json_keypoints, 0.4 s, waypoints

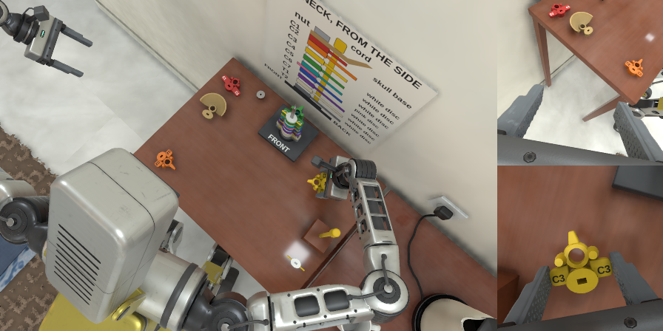R 450 -316 70, -6 23 -97, 97 23 0, 65. L 443 408 246, 18 -66 -73, -96 -27 0, 80. Base. Camera 182 -200 1117, 21 10 -97, 43 -90 0
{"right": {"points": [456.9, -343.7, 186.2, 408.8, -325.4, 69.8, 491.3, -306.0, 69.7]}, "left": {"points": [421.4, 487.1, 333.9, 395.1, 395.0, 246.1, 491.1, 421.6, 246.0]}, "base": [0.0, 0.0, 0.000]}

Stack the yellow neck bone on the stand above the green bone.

{"right": {"points": [454.2, -378.7, 189.4, 425.4, -342.7, 73.0, 494.6, -357.7, 72.8]}, "left": {"points": [421.4, 487.1, 334.1, 395.1, 395.0, 246.3, 491.1, 421.6, 246.2]}}
